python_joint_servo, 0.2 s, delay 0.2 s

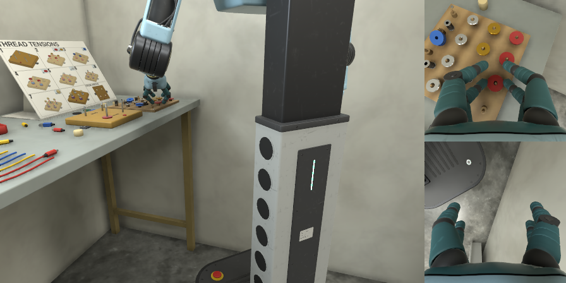R joints -12 5 -13 26 -50 -2 89, 134 -260 528, 22 -1 -98, 88 -42 20, 112, tips 19 -66 131, 19 66 131, -19 66 131, -19 -66 131. L joints -7 21 -11 105 22 -53 86, 500 209 880, 61 -21 -76, -33 -94 0, 22, tips 19 20 131, 19 -19 131, -19 -22 131, -19 22 131. Torso joints 829. Base. Camera -653 503 1076, 86 -40 -31, -42 -91 -1
right.servo_j([-0.204, 0.093, -0.226, 0.450, -0.873, -0.028, 1.553])
right.gripper.move(0.112)
right.move_thumb(0.019, -0.066, 0.131)
right.move_index(0.019, 0.066, 0.131)
right.move_middle(-0.019, 0.066, 0.131)
right.move_ring(-0.019, -0.066, 0.131)
left.servo_j([-0.114, 0.365, -0.200, 1.824, 0.378, -0.927, 1.493])
left.gripper.move(0.022)
left.move_thumb(0.019, 0.020, 0.131)
left.move_index(0.019, -0.019, 0.131)
left.move_middle(-0.019, -0.022, 0.131)
left.move_ring(-0.019, 0.022, 0.131)
torso.move(0.829)
base.move(0.000, 0.000, 0.000)

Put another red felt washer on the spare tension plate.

right.servo_j([-0.207, 0.095, -0.234, 0.455, -0.867, -0.031, 1.556])
left.servo_j([-0.159, 0.417, -0.136, 2.023, 0.384, -1.076, 1.578])
left.gripper.move(0.026)
left.move_thumb(0.019, 0.021, 0.131)
left.move_index(0.019, -0.021, 0.131)
left.move_middle(-0.019, -0.021, 0.132)
left.move_ring(-0.019, 0.019, 0.131)
